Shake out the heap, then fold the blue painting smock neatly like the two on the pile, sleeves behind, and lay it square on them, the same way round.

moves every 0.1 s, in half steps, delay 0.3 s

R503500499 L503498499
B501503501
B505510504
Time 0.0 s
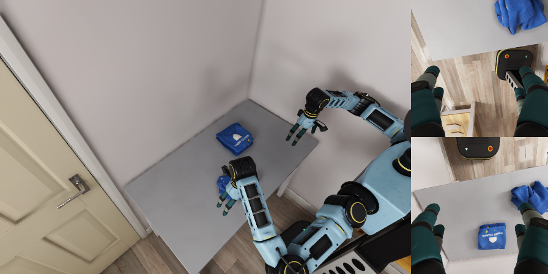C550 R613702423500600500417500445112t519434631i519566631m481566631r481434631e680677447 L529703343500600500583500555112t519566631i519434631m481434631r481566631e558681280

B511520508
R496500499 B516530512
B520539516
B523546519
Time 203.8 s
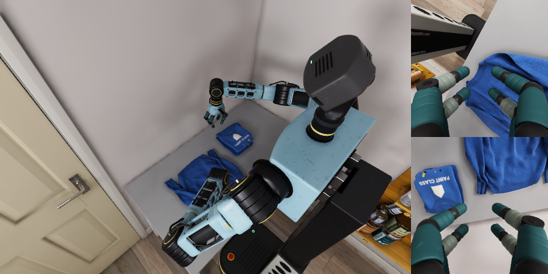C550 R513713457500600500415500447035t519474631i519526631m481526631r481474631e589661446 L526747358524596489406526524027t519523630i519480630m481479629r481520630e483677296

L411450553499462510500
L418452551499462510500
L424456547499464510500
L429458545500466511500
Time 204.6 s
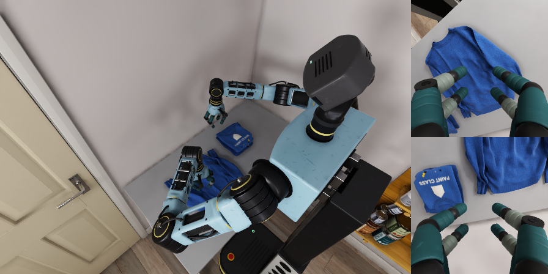C550 R513713457500600500415500447035t519474631i519526631m481526631r481474631e589661446 L495731376517599496403516480035t519526631i519475631m481474631r481526631e477671302

L435462540499468508500
L435464540499468510500
L435464540499468510500
L436466541500470511500
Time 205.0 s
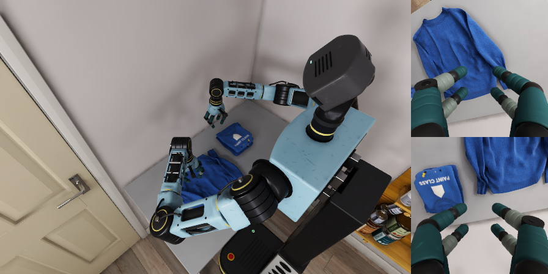C550 R513713457500600500415500447035t519474631i519526631m481526631r481474631e589661446 L484724384513599499408512463035t519526631i519475631m481474631r481526631e475669307

L437466539501470509500
L437468539501470509500
L442472537499470508500
L448476532499472508500
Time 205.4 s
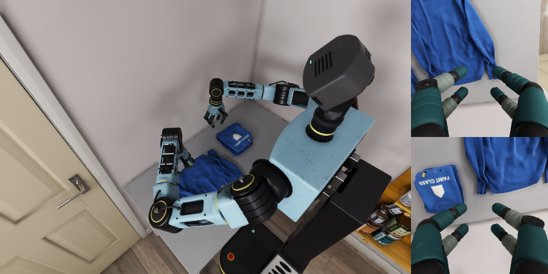C550 R513713457500600500415500447035t519474631i519526631m481526631r481474631e589661446 L472719391508600500416507447035t519526631i519475631m481474631r481526631e474667313

L456478529499476508500
L461482524502480507500
L470486519500484506500
L476488515501488504500
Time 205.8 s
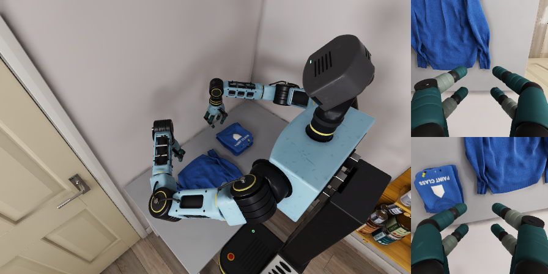C550 R513713457500600500415500447035t519474631i519526631m481526631r481474631e590661446 L462714397504600500426503433035t519526631i519475631m481474631r481526631e473665321

L484492509501490504500
L490494505
L497496503
hold
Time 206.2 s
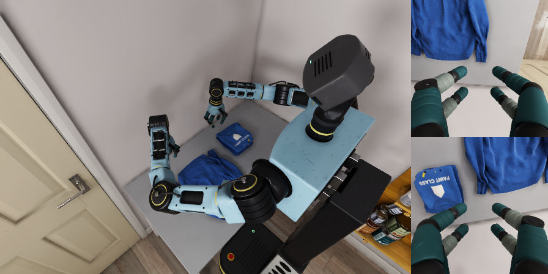C550 R513713457500600500415500447035t519474631i519526631m481526631r481474631e590661446 L456712400501600500432501426035t519526631i519475631m481474631r481526631e473663325

hold
hold
R503500499 L503502499
R503508499e498508499 L503510499e499506504
R503520499e498522499 L503522499e499518504
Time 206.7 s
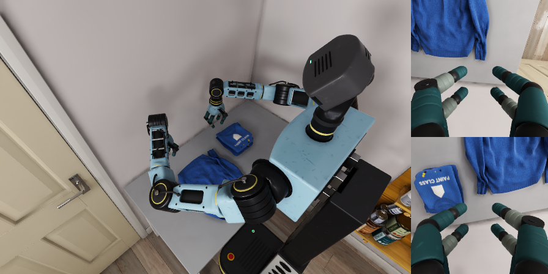C550 R513713457500600500415500447035t519474631i519526631m481526631r481474631e590661446 L455712401500600500434500425035t519526631i519475631m481474631r481526631e473662326

R503536499e498536499 L501534496e499532504
R503548499e498546499 L501546498e501544504
R503560499e497554497 L503558499e502552505
R503560499e497556497 L503560499e502554505
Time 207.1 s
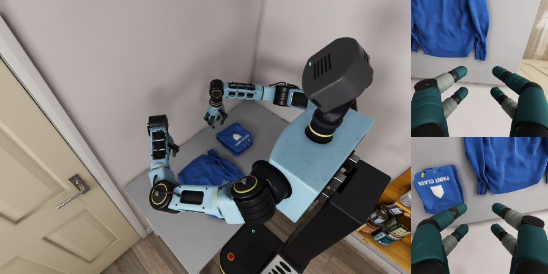C550 R513716457500600500415500447035t519474631i519526631m481526631r481474631e590662446 L455714401500600500434500425035t519526631i519475631m481474631r481526631e473663326

R501558498e497554497 L503560497e502554505
R501552498e498552499 L503552497e501552504
R503554497e498554499 L503554499e501554504
R503554499e498556499 L503554499e502556505
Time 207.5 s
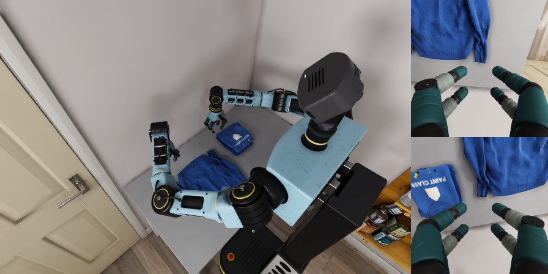C550 R513726457500600500415500447035t519474631i519526631m481526631r481474631e590670446 L455724401500600500434500425035t519526631i519475631m481474631r481526631e473671326

R503554499e498556499 L503556499e502556505
R503554499e496554499 L503554499e502556505
R503550499e498552499 L503550499e501552504
R503550499e498552499 L501550498e501552504
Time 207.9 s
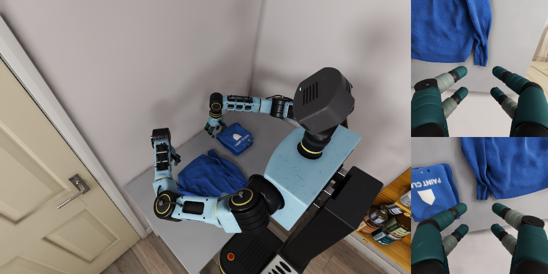C550 R513735457500600500415500447035t519474631i519526631m481526631r481474631e590680446 L455733401500600500434500425035t519526631i519475631m481474631r481526631e473681326

R503550499e496552499 L501550498e501552504
R503554499e496554499 L503554499e501554504
R501554498e496556499 L503554499e501554504
R501556498e496556499 L503554499e501556504
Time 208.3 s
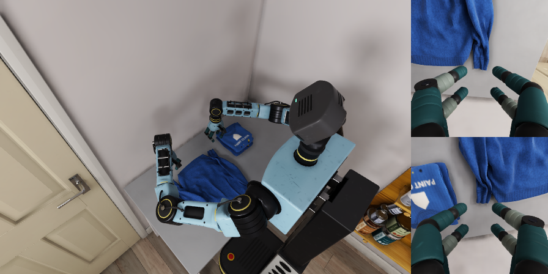C550 R513744457500600500415500447035t519474631i519526631m481526631r481474631e590689446 L455742401500600500434500425035t519526631i519475631m481474631r481526631e473690326

R503554499e498556499 L503554499e501556504
R503554499e498556499 L503552499e502556505
R503548499e498554499 L503548499e501554504
R503538499e497546501 L503536499e499546504
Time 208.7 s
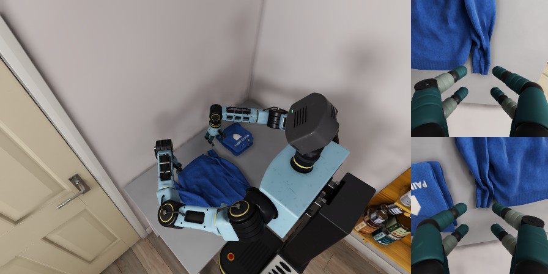C550 R513753457500600500415500447035t519474631i519526631m481526631r481474631e589698446 L455752401500600500434500425035t519526631i519475631m481474631r481526631e473699326

R503522499e497530501 L501524498e499530504
R503510499
hold
hold
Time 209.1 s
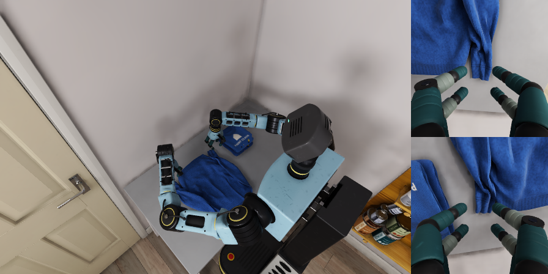C550 R513761457500600500415500447035t519474631i519526631m481526631r481474631e590707446 L455759401500600500434500425035t519526631i519475631m481474631r481526631e473708326

R501506498500502500500i500499500m500499500r500501500 L503504499t500503500i500496500m500497500r500503500
R500512500 L499512502
R497524503 L494526504500502500500i500497500r500503500
R494534504499502502500 L489538507
R494542504499504502500 L487546506500504500500
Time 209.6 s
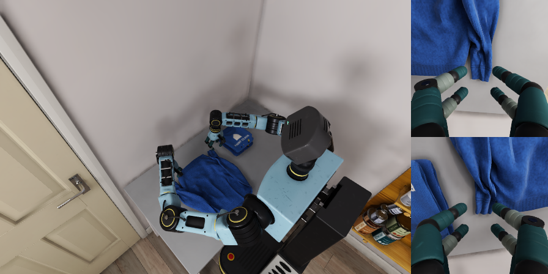C550 R513762457500600500415500447035t519474631i519526631m481526631r481474631e590709446 L455760401500600500434500425036t519527631i519474631m481474631r481526631e472710326

R494546504500504500500 L487550506
R494546504500504500500 L487550508499504502500
R494546504502504501500 L488550509
R494546504502504501500 L487550508501504503500
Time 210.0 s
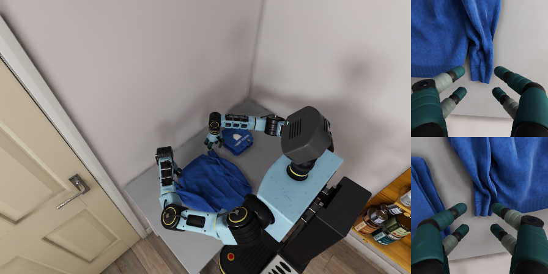C550 R512767457500600500414500449035t519474631i519525631m481525631r481475631e588710444 L453766402501600500433501426041t519529631i519471631m481471631r481529631e474711328

R494544504500504500500 L488548509
R494536504 L490538505
R497524503 L494526504500502500500
R499512502 L497514501
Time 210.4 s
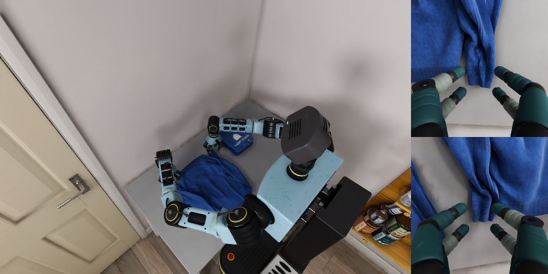C550 R511775458500600500413500451035t519474631i519525631m481525631r481475631e586712442 L451775404500600500431500427041t519529631i519471631m481471631r481529631e476713332

hold
R503500499
hold
hold
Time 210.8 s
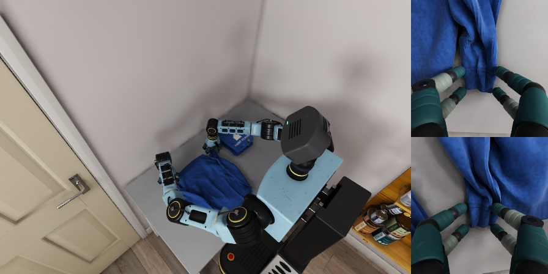C550 R510780459500600499412500452035t519474631i519525631m481525631r481475631e583713440 L449780405501600500430500428041t519529631i519471631m481471631r481529631e478713335

R503500499
R503504499 L503502499
R503506499 L503504499
R503506499 L503506499
R503506499 L503506499
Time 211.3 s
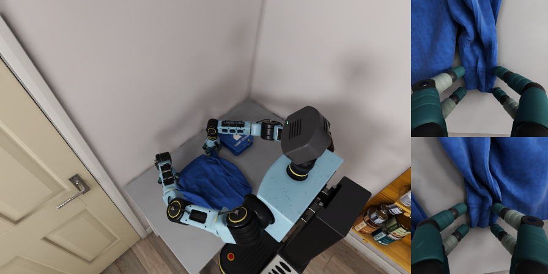C550 R510781459500600500412500452035t519474631i519525631m481525631r481475631e583713440 L449781405500600500430500428041t519529631i519471631m481471631r481529631e478713335

R503506499 L503506499
R503506499 L503506499
R503506499 L503506499
R501508498 L503506499
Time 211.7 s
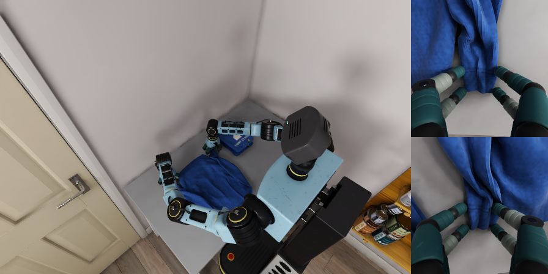C550 R510782459500600500412500452035t519474631i519525631m481525631r481475631e583713439 L449782405500600500430500428041t519529631i519471631m481471631r481529631e478714335

R503508499 L503506499
R503498499 L503498499
Rm500501500
Ri500501500
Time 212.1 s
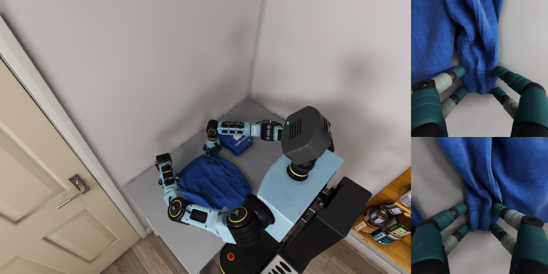C550 R509783459500600500412500452034t519474631i519525631m481524631r481475631e583714439 L449783405500600500430500428041t519529631i519471631m481471631r481529631e478714336

Rm500501500
hold
Rm500501500
hold
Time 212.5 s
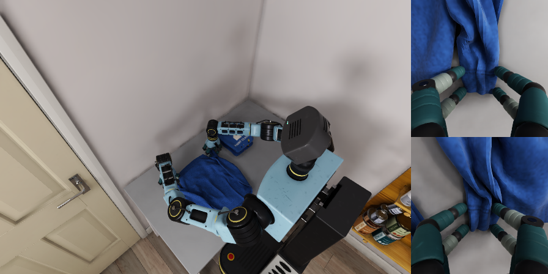C550 R509783459500600500412500452034t519474631i519525631m481525631r481475631e583714439 L449783405500600500430500428041t519529631i519471631m481471631r481529631e478714336

Rt500501500i500499500m500499500 L501498498t500499500i500501500m500501500r500499500
R503500499t500507498i500491498m500491498r500509498 L501500498t500493499i500511498m500511498r500489498
R503502499t500512496i500483495m500483495r500517495 L501502498t500486496i500521494m500521494r500479494
R503504499t500514495i500479493m500479493r500521493 L503504499t500483495i500526492m500525492r500475492
R503504497t500509498i500487496m500487496r500513496 Lt500489497i500516495m500516495r500484495
R503504497t500503501i500497500m500497500r500503500 L503504499t500496500i500505500m500505500r500495500
R503504497t500499502i500503503m500501502r500499502 Lt500500502i500497503m500500502r500500502
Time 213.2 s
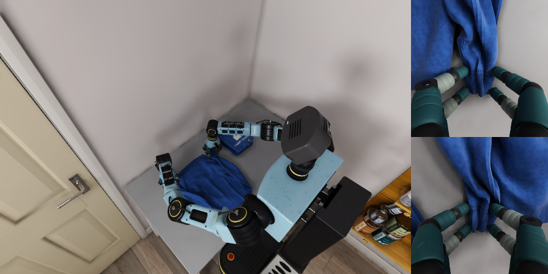C550 R510783459500600500412500452022t519481630i519518629m481518629r481482629e583714439 L449783405500600500430500428026t519522630i519480629m481480629r481520629e478714336

R503504499i500504503m500502502r500498502 L503504497t500501502i500495503m500498502r500502502
R503506499t500498501i500504502m500503502r500498502 Lt500502502i500495503m500498502r500503502
Ri500504502r500498501 Lm500498502
R501504498500502500500t500498501i500505502m500504502r500498501 Li500496502m500497502r500502502
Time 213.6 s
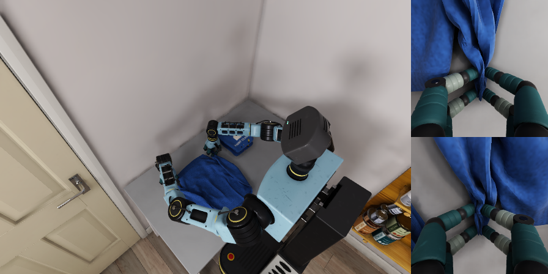C550 R510784459500600500412500452004t519488629i519508627m481510627r481490628e582714439 L449784405500600500430500428005t519513628i519492627m481490628r481510627e479714336

Rt500496502i500506503m500506503r500496502 Lt500504502i500494502m500495502r500504502
Rt500494502i500509503m500508503r500493502 L501504498t500507502i500490502m500491502r500508502
R503504499t500493502i500510503m500510503r500492502 Lt500509502i500489502m500489502r500510502
Rt500493501i500510502m500510502r500492501 Lt500509501i500489502m500490501r500510501
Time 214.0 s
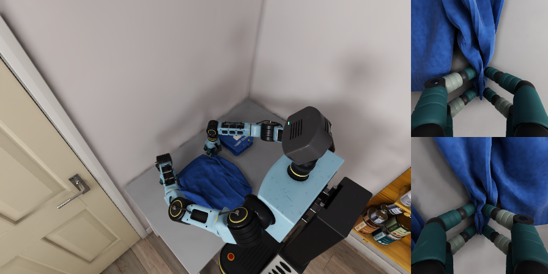C550 R510783459500600500412500452006t519487629i519510628m481510628r481489629e582714439 L449784405500600500430500428008t518514629i519489629m481489629r481512629e479714336

Rt500494501i500509502m500509502r500493501 Lt500508501i500491502m500491501r500509501
R501504498i500508502m500509502 L499504497t500507501i500492502m500492501r500508501
Rt499497501i500508502m500508502r500496501 Li500492502r500507501
Rt499499500i500503501m500503501r500499500 Lt500502500i500497501m500498500r500502500
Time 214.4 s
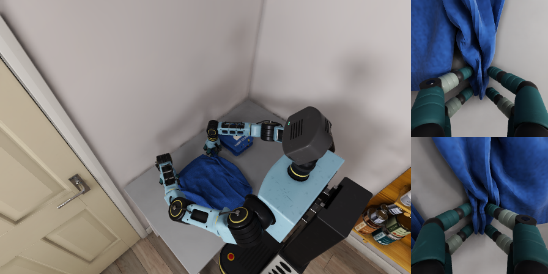C550 R510783459499600500412500452017t519482631i519515630m481515630r481482631e582714439 L449783405500600500430500428022t518520630i519481630m481481630r481519630e479714336

Rt500507498i500491498m500491498r500511497 Lt500491498i500511497m500513497r500487497
R503504499t500514495i500481493m500481493r500521492 L501504498t500483495i500524491m500526491r500474491
Rt500518493i500474488m500474488r500527488 Lt500477491i500532484m500533484r500467484
Rt500516493i500476488m500476488r500524488 L503500499t500482492i500526486m500526486r500474486
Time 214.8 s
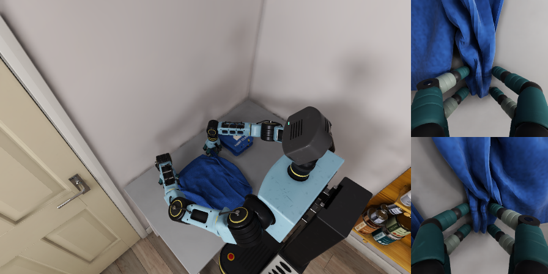C550 R510783459499600500412499453025t518479631i519520631m481520630r481478631e582714439 L449783405500600500430500428031t518525631i519478631m481475631r481525631e479714336

Rt500511496i500484493m500483492r500517492 Lt500488496i500517492m500519491r500481491
R503500499t500509497i500487494m500485494r500514494 L503500497t500491497i500513495m500515494r500485494
R503502499t500508498i500489496m500487495r500513495 Lt500493498i500511496m500512495r500488495
Rt500507498i500491496m500489496r500511496 L503504499t500494498i500509497m500510496r500490496
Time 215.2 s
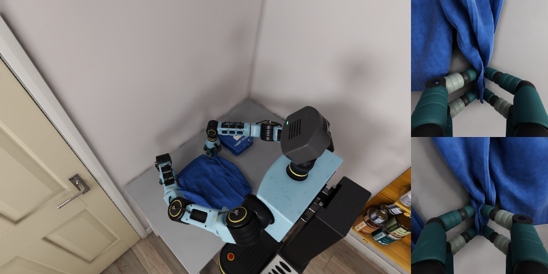C550 R509784459500600500412500452001t518489628i519506626m481508627r481492627e583714439 L449784405501600500430500428002t518512627i519493626m481491626r481509626e479714336

R503504499t500505499i500494498m500492497r500508497 Lt500496500i500505499m500506498r500494498
Rt500503500i500497500m500496499r500505499 Lt500499501i500501501m500503500r500497500
Rt500501500i500499500m500498500r500502500 Lt500500501i500499501m500501501r500499501
Rt500502499i500497499m500496499r500504499 Lt500499500i500502500m500503500r500497500
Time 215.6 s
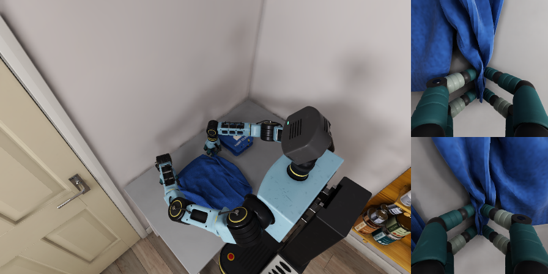C550 R510783459500600500412500452001t518489629i519507628m481508628r481491628e582714439 L449784405500600500430500428002t518512628i519493627m481491628r481509628e479714336

Rt500504499i500495498m500494498r500507498 L501504498t500495499i500508497m500509497r500491497
R503504499t500506498i500492497m500490497r500510496 Lt500491497i500512495m500513494r500486494
Rt500512494i500483491m500482491r500519490 Lt500484493i500521488m500523487r500477487
Rt500517491i500476486m500475485r500525485 Lt500482492i500524486m500526485r500474485
Rt500518491i500475485m500474484r500526484 L503502499t500482491i500524485m500526484r500474484
Rr500526484 Li500524485
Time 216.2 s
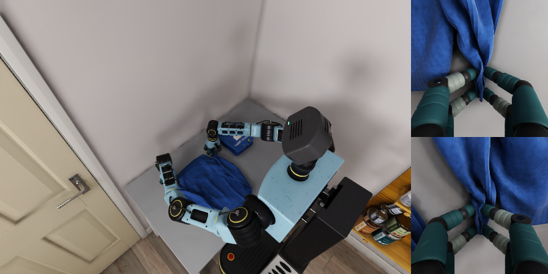C550 R510783459499600500412500452001t519490629i519507628m481508629r481491629e582714439 L449784405500600500430500428002t518511629i519493628m481491629r481509629e479714336

R503502499
L503504499
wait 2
R503500499 L503500499
R503496499 L505496498
R505488498500502500500 L508488496502498501500
R507478498 L510478495502496501500
R510466495500504500500 L513466492500494500500
R513458494500506500500 L515458488500492500500
